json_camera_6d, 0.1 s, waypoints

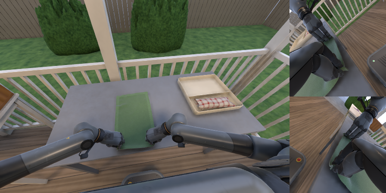R 44 265 614, -6 65 76, -99 5 -12, 0, tips 15 36 124, 24 49 125, 6 51 125, -13 47 121. L -150 280 605, 7 64 76, -99 12 -1, 0, tips 16 -34 125, 24 -51 125, 6 -51 125, -13 -48 121. Base. Head -8 50. Camera 1476, 0 -64 -77
{"right": {"position": [0.044, 0.265, 0.614], "rotation": [0.117, 0.757, -0.642, -0.991, 0.050, -0.122], "gripper": 0.000, "thumb": [0.015, 0.036, 0.124], "index": [0.024, 0.049, 0.125], "middle": [0.006, 0.051, 0.125], "ring": [-0.013, 0.047, 0.121]}, "left": {"position": [-0.150, 0.280, 0.605], "rotation": [0.105, 0.757, -0.645, -0.992, 0.124, -0.015], "gripper": 0.000, "thumb": [0.016, -0.034, 0.125], "index": [0.024, -0.051, 0.125], "middle": [0.006, -0.051, 0.125], "ring": [-0.013, -0.048, 0.121]}, "base": [0.000, 0.000, 0.000], "head": [-0.141, 0.873]}

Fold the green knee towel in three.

{"right": {"position": [0.045, 0.265, 0.614], "rotation": [0.117, 0.755, -0.645, -0.991, 0.052, -0.120], "gripper": 0.000, "thumb": [0.023, 0.079, 0.100], "index": [0.022, 0.025, 0.111], "middle": [0.006, 0.036, 0.117], "ring": [-0.013, 0.048, 0.121]}, "left": {"position": [-0.150, 0.278, 0.601], "rotation": [0.108, 0.756, -0.646, -0.992, 0.127, -0.017], "gripper": 0.000, "thumb": [0.023, -0.078, 0.101], "index": [0.022, -0.026, 0.111], "middle": [0.006, -0.039, 0.118], "ring": [-0.013, -0.049, 0.121]}, "base": [0.000, 0.000, -0.001], "head": [-0.132, 0.874]}
